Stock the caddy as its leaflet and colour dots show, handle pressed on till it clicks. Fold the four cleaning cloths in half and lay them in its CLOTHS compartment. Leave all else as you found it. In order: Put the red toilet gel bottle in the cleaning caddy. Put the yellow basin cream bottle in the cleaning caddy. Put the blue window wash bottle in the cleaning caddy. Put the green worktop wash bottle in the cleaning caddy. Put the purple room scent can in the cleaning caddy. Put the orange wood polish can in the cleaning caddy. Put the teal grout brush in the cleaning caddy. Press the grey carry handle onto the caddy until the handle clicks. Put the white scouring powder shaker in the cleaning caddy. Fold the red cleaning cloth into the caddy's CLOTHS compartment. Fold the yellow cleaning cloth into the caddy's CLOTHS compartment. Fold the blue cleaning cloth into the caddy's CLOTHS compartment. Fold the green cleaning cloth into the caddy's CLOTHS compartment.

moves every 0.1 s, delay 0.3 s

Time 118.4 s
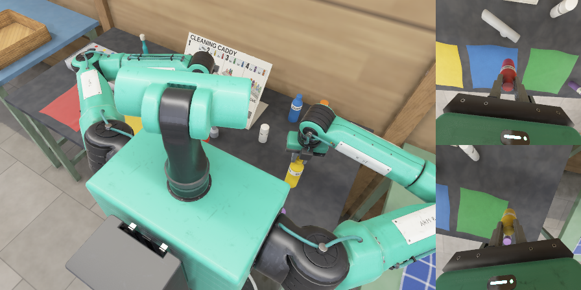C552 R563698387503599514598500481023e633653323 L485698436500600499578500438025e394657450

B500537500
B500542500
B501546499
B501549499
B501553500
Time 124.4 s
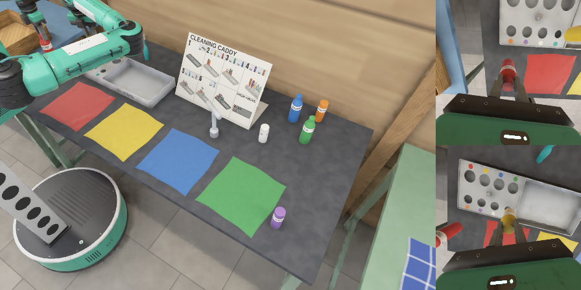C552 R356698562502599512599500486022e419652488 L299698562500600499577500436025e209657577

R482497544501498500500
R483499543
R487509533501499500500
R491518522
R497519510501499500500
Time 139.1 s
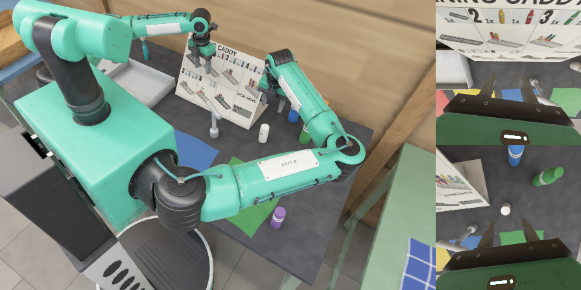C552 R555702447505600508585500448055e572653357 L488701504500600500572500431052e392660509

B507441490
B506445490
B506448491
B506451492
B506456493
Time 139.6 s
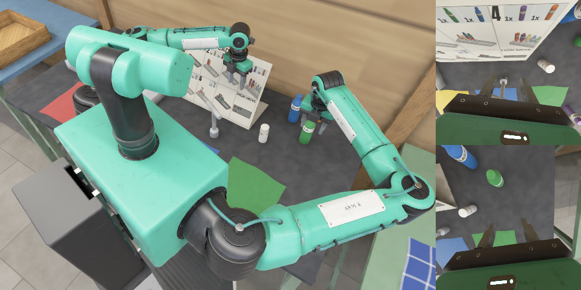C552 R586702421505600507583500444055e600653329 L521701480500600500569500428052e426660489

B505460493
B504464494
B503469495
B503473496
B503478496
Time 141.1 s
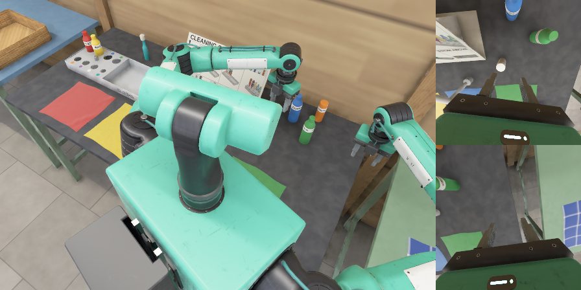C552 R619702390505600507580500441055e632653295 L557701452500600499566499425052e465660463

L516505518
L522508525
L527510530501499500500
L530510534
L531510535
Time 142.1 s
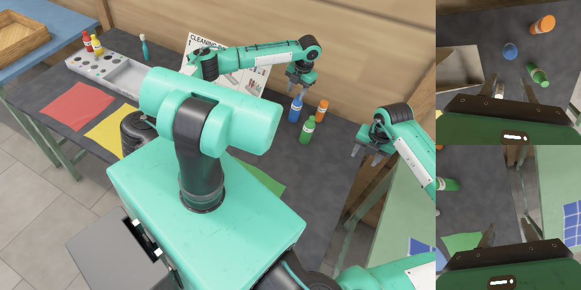C552 R619702390505600507580500441055e632653295 L580709476500600499567499426052e486660458

L504500506502499500500
hold
hold
L500502499
L500506499
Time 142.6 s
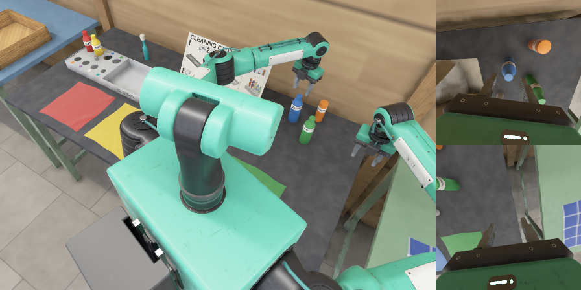C552 R619702390505600507580500441055e632653295 L587712485499600500568500426052e499659452

L500511499
L499516499500501499500
L499518499
L499516500
L500512500
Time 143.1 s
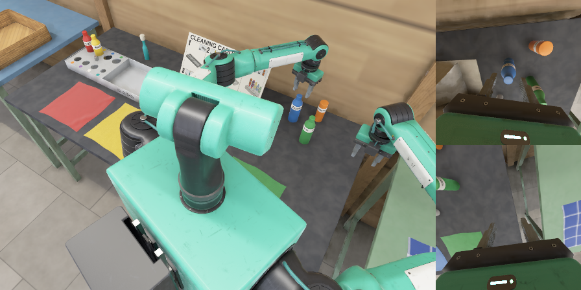C552 R619702390505600507580500441055e632653295 L588716485500600500567500426052e500660452

L500508499
hold
hold
hold
L499499499
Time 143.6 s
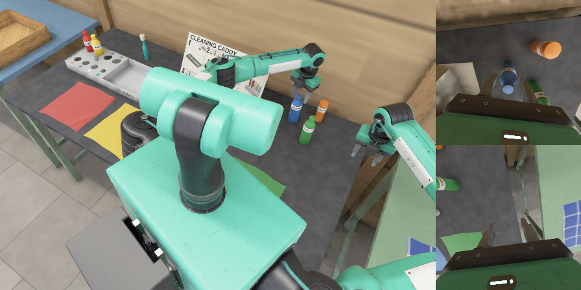C552 R619702390505600507580500441055e632653295 L588723485500600500567500426052e500664450

L499499499500500500460
L499499499500500500460
L499499499500500500460
hold
hold
hold
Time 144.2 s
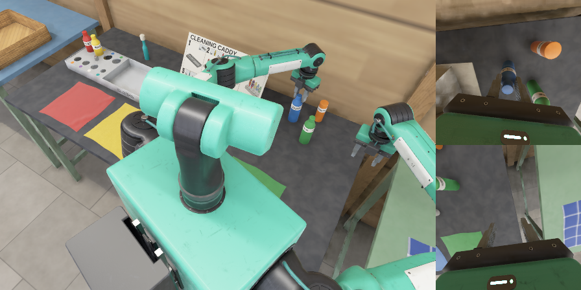C552 R619702390505600507580500441055e632653295 L588723485500600500567500426029e500664450

hold
L498495499
L498487499
L499474499
L499463499e504480502
L499456498
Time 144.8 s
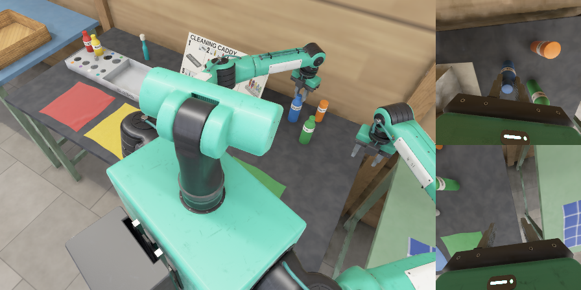C552 R619702390505600507580500441055e632653295 L588723485500600500567500426026e500664450

L497453496
L491459488
L483467479
L475481471
L470492466
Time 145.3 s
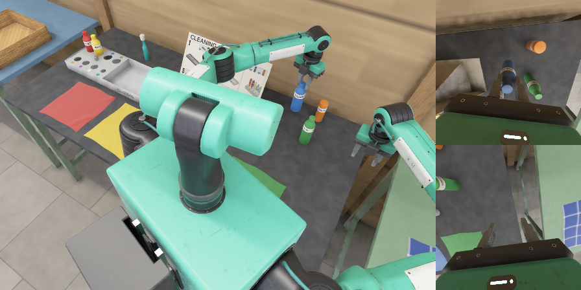C552 R619702390505600507580500441055e632653295 L587703484500600500567500426026e499655453

L468499463e467507510
R499499500 L469499463e469505508
R497500504500499500500 L469499463e472506506
R495501510 L469500463e472505505
R491503519501497500500 L469500463499500500500
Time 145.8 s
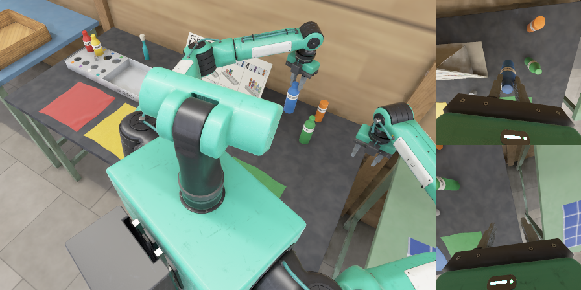C552 R619702390505600507580500441055e632653295 L574694470501600501567501426026e482655460

R487504528501496499500 L469500463
R485504534501495499500 L468500463
R483504537501495499500 L467500464
R483505538501495499500 L467501464499501500500
R483505539502495499500 L467501464499502501500
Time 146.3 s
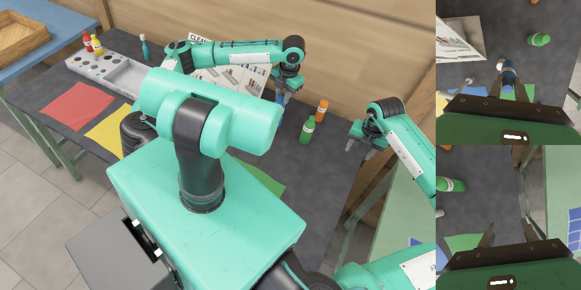C552 R616704398505600508583500444055e629653303 L557695450501600501567500426026e466657463

R483505538502495499500 L467501464499502501500e482499500
R483505538501494500500 L467501464
R483505538501494500500 L467501465499502500500
R483505538502495499500 L468502465
R483505538502495499500 L470501467499502501500
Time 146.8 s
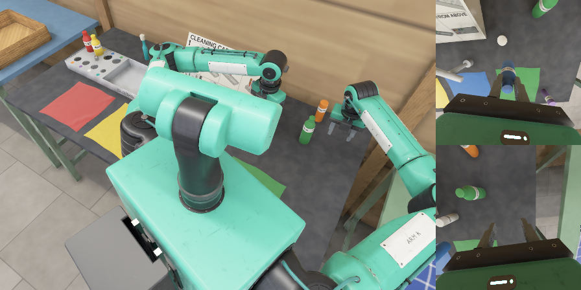C552 R607707420505599510588500452055e619654323 L538696432500600501565500424026e453658464

R484505537502495499500 L474500471
R485504535502495499500 L481501478
R487503531502496499500 L488501485
R491502522501497499500 L494499492499501500500
R495501513501498499500
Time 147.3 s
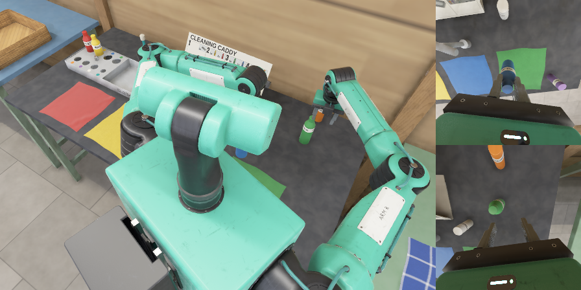C552 R598710442505599511592500461055e603655343 L521697416500600500563500422026e444659463

R498499505
hold
hold
L500499498
R499499498
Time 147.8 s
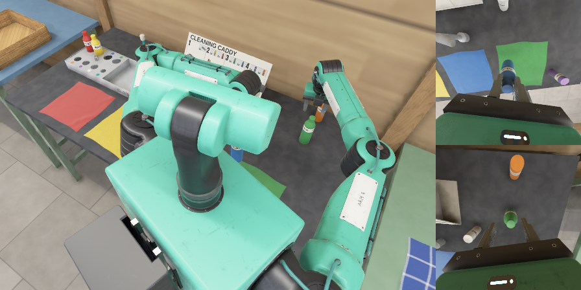C552 R594712454505599513594500466055e590654354 L518697412500600499562500422026e443659463

hold
R500499497
hold
R500499497
L500499498
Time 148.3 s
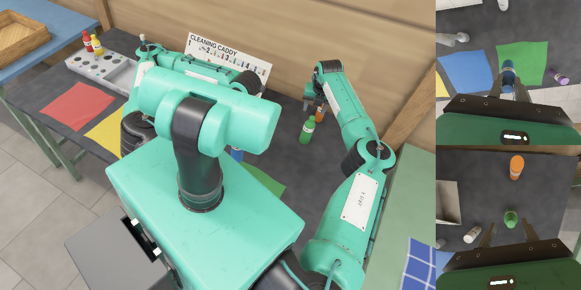C552 R594712454505599513594500466055e590654353 L518697412500600499562500422026e443659463

hold
hold
R500501497 L500498498
R500505497
R501510496
R501513496500499501500
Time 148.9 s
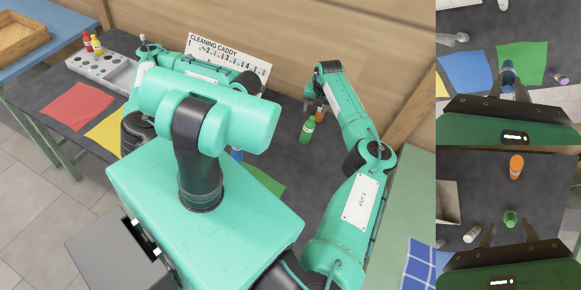C552 R594712454505599513594500466055e591654353 L518697412500600499562500422026e443659463

R501515495
R500514495
R500510496
R499506497
hold
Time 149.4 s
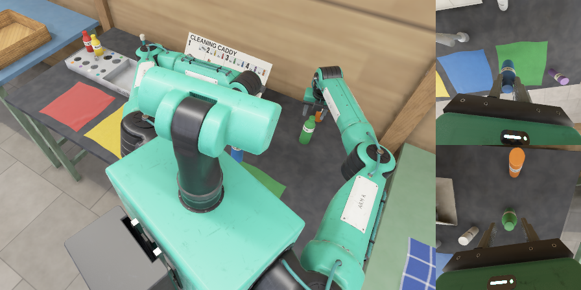C552 R594718453504599513594500467055e591658352 L518697412500600499562500422026e443659463

R500500498
hold
hold
R499498498500500500460
R499498498500500500460
R500498498500500500460
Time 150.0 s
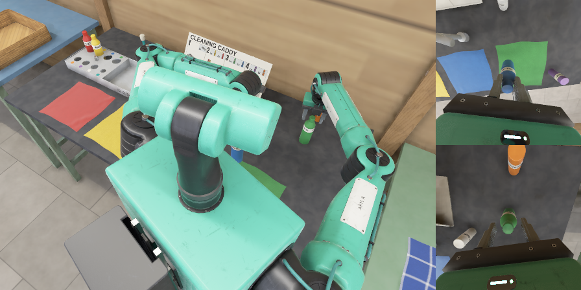C552 R595722452504599513594500467055e591660352 L518697412500600499562500422026e443659463

R500499498500500500477
hold
hold
R500493498
R500485498
R500473498
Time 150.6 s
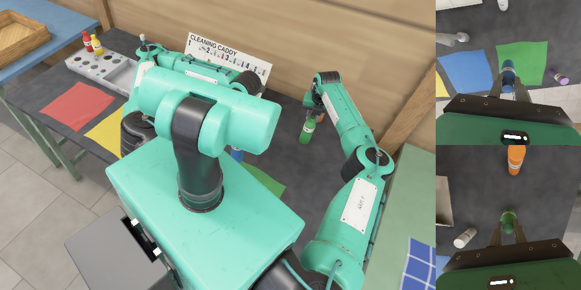C552 R595722452504599513594500467022e591660352 L518697412500600499562500422026e443659463

R499463497
R499455495
R499454490
R498463477500501500500
R495475464
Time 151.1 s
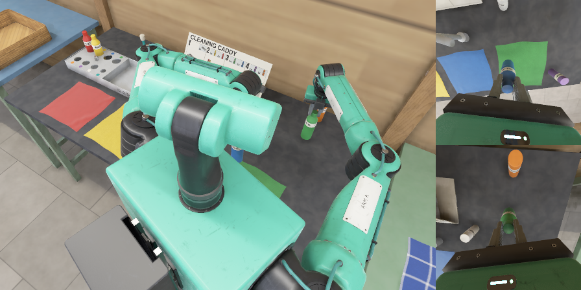C552 R595712452504599513594500467022e593654351 L518697412500600499562500422026e443659463

R495486455500501501500e535502468
R494493451e532507468
R493497451499502501500
R493497451
R493498450
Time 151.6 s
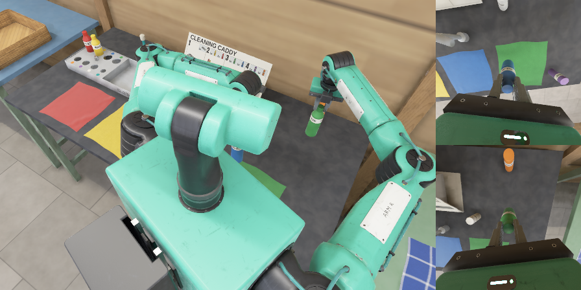C552 R592695438505599513594500466022e607647340 L518697412500600499562499422026e443660463

R493498450500501500500
R493498450500502501500 L500498498501500500500
R494497450
R494497450499501501500
R493497451499501500500 L500499499
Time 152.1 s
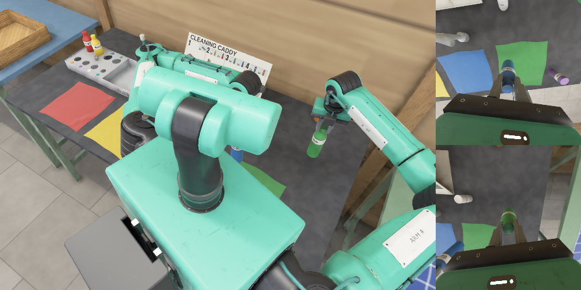C552 R588693412505599514593500464022e622649320 L518697412500600499562499422026e443659463

R493497451499501500500
R493497451
R493497451500502501500
R494497451
R494498454499501500500
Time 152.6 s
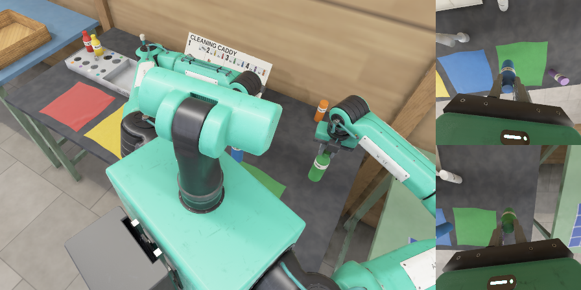C552 R584692386505599513592500461022e630649301 L518697412500600500562500422026e443659463

R494498460499501500500
R495498471
R497498482
R498499491
hold
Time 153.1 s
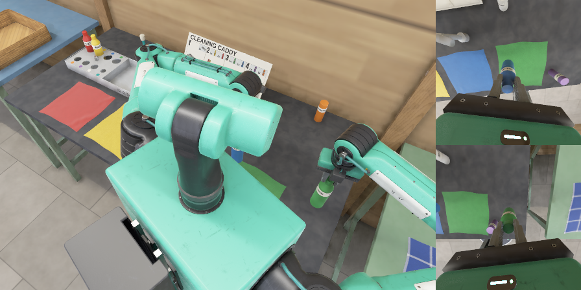C552 R581691361506599513591500459022e634649282 L518697412500600500562500422026e443659463

hold
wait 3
R500499499
R500499500
hold
hold
